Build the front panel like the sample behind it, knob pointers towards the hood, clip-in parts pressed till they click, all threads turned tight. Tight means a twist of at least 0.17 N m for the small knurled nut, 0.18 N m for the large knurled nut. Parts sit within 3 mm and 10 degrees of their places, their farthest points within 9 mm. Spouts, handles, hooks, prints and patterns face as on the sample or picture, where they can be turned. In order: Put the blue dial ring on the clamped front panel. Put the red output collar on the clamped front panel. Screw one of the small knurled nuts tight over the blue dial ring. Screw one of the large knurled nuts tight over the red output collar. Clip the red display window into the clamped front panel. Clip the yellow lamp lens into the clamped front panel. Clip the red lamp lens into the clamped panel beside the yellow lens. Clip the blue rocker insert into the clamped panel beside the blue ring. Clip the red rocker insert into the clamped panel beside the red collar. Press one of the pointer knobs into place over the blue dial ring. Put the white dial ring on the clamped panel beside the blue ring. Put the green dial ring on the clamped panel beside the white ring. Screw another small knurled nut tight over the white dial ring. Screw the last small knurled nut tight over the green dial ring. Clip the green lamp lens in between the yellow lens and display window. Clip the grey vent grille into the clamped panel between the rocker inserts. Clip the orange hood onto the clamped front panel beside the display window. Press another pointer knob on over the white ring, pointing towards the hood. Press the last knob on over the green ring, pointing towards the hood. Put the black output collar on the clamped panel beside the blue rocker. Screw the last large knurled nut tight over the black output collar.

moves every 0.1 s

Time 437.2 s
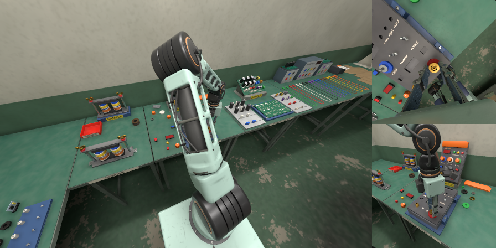C546 R533647388499600501597501476030e492528328

hold
hold
R502501499499497499511
R502501499499492499500
R502501499499476499500
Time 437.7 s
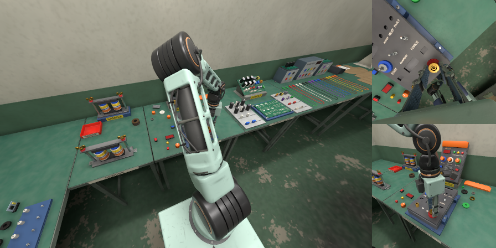C546 R533647388500600500598500481036e492528328

R501500500500459500500
R500500500500450501500
R500500499499446501500
R500500500500445500500
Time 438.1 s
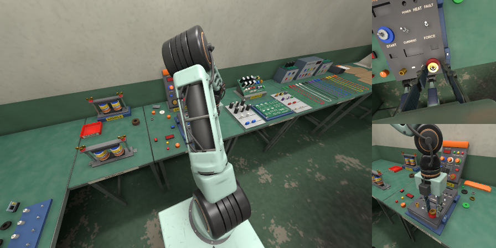C546 R533647388500600500587500549041e499524327

R499500500500445500500
R500500500500446501500
R500500500500447501500
R500500500500445501500
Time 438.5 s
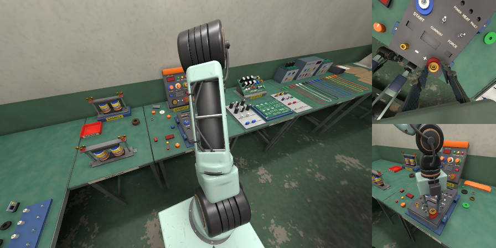C546 R533647388500600500523500597041e506522326

R499500500500445501500
R500499500500445501500
R500500500500446501500
R500500500500446501500
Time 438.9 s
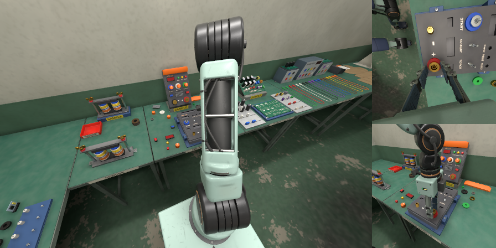C546 R533647388500600500442500582041e514520325

R500500500500446501500
R500499500500446501500
R500500500500447500500
R500500500500446500500
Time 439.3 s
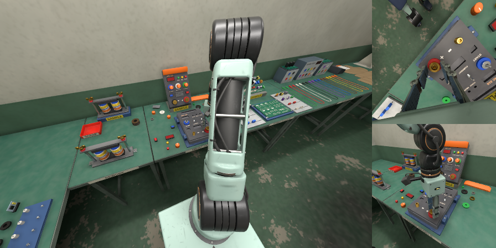C546 R533647388500600500401500513041e521519324

R499500500500446501500
R500500500500446501500
R500500500500446501500
R500500500500445501500
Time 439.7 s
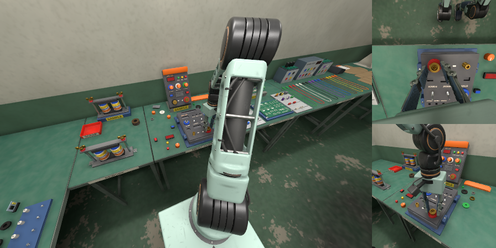C546 R533647388500600500424500435041e528519323

R500500500500446501500
R500500500500446501500
R500500500501446501500
R500500500501445501500
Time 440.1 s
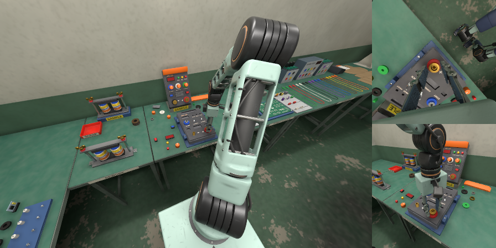C546 R533647388500600500497500400041e535520322

R499500500500446500500
R499500500500447500500
R500499500500446501500
R501500500500445501500
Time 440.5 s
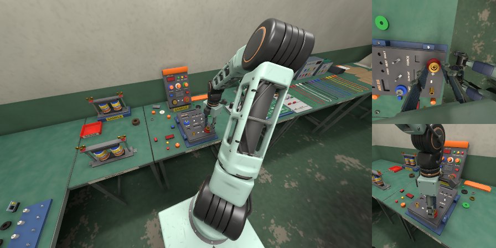C546 R533646388500600500572499430041e542521321

R500500500501446501500
R499500500501448501500
R500500500500455501500e523509498
R500500500500472500500
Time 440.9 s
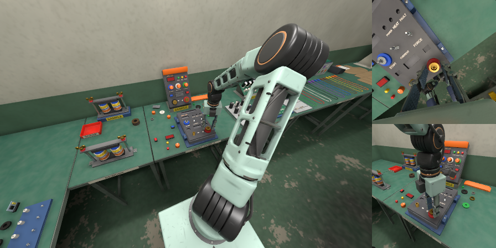C546 R533646388500600500600500500041e550524320

hold
R499499500500499500500
hold
hold
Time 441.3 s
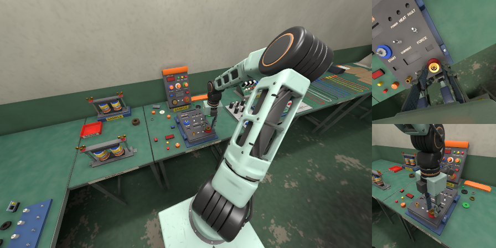C546 R533646388500600500600500509041e551524320

R500500500500503500481
R500500500500508500500
R500501500500523500500
R500501500500540500500
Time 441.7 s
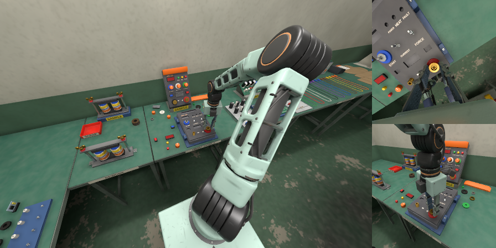C546 R533646388500600500600500491031e550524320

R500501500499550500500
R500501500499553499500
R500501500500554499500
R500501500500554499500
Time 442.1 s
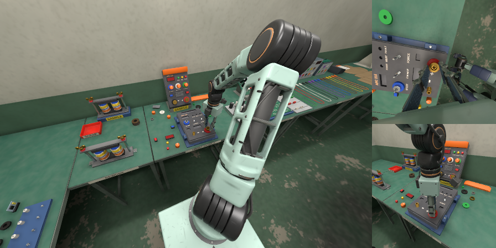C546 R533646388499600500571500430030e542521320

R500501500499554499500
R500501500499555499500
R500501500499555499500
R500501500498555499500
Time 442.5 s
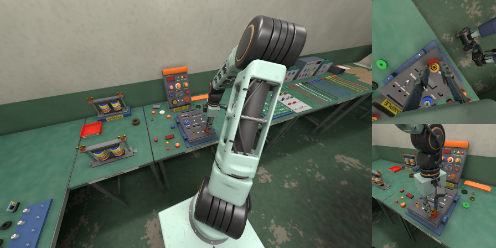C546 R533646388500600501486501401030e535519321

R500502500498555499500e488500504
R500502500499554500500
R500502500499555500500
R500502501499554499500
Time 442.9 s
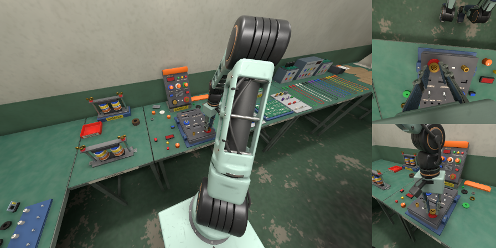C546 R533646388500600500417500444030e529519322

R501502501499554499500
R501502501500554500500
R501502501500555499500
R501502501500555499500
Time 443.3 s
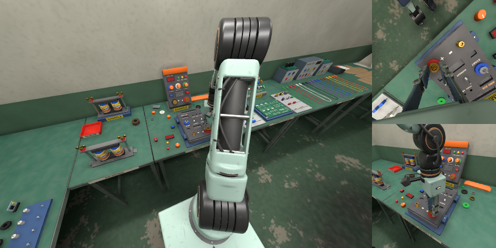C546 R533646388499600500401499513030e522519323

R501502501500555499500
R502502501500554499500
R502502500500554498500
R502502500499555498500
